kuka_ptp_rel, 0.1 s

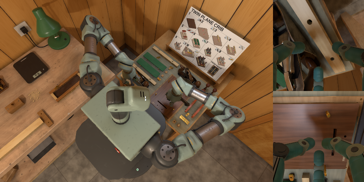R joints 82 24 -100 121 -134 99 99, 375 -58 91, 0 0 -100, -86 51 0, 14, tips 0 -15 147, 12 8 147, -13 8 146. L joints 91 56 -127 143 -151 82 -108, 312 254 63, 12 0 -99, -99 0 -12, 50, tips 0 33 147, 28 -17 147, -28 -17 147. Torso joints 429. Base. Camera -53 -159 1153, 28 27 -92, 70 -72 0

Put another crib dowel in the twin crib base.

R: PTP_REL {A1 -0.07, A2 4.04, A3 -0.83, A4 3.66, A5 -1.08, A6 -0.22, A7 -0.15}
R: GRIP(23.6)
L: PTP_REL {A1 0.00, A2 0.08, A3 -0.01, A4 -0.06, A5 0.05, A6 -0.10, A7 -0.09}
L: GRIP(50.4)
